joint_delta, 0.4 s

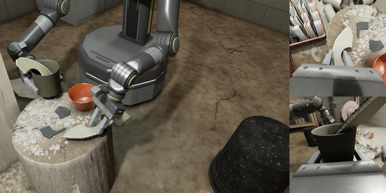R joints 29 -3 44 85 -69 75, 573 43 363, 17 97 -17, 99 -17 0, 94. L joints 20 19 78 -152 69 -19, 614 308 340, 47 -16 -87, -32 -95 0, 34. Torso joints 304. Camera 1027 672 989, -67 -32 -67, -52 85 11

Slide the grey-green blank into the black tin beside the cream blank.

R500500500500500500494 L500508528504525513494
